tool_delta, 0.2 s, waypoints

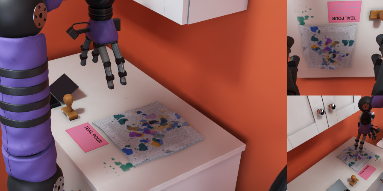R -98 536 1010, 0 100 0, -56 0 83, 126, tips 18 -74 147, 18 74 147, -18 74 147, -18 -74 147. Camera 763, 1 52 86, 100 -2 0

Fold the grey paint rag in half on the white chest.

hold
